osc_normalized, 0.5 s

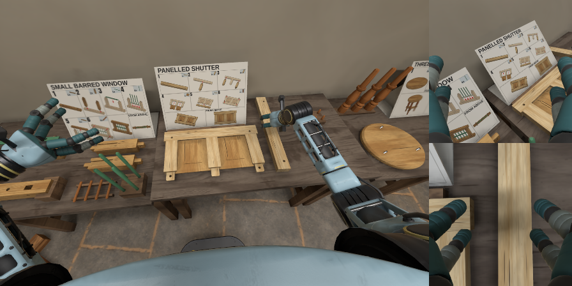R 605 -321 98, 55 -1 -83, -3 -100 -1, 68, tips 19 -42 131, 19 42 131, -19 42 131, -19 -42 132. L 436 316 361, 80 -60 -7, -60 -76 -25, 112, tips 19 66 131, 19 -66 131, -19 -66 131, -19 66 131. Base. Camera 124 -7 677, 56 -6 -83, -10 -100 0

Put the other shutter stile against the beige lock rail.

[0.024, -0.054, -0.081, 0.000, 0.000, 0.000, -0.22, 0.000, 0.000, 0.000, 0.000, 0.000, 0.000, 0.000, 0.000, 0.000, 0.000, 0.000, 0.000, 0.001, -0.002, 0.000, 0.000, 0.000, 0.000, -1.00, 0.000, 0.000, 0.000, 0.000, 0.000, 0.000, 0.000, 0.000, 0.000, 0.000, 0.000, 0.000, 0.000, 0.000, 0.000]
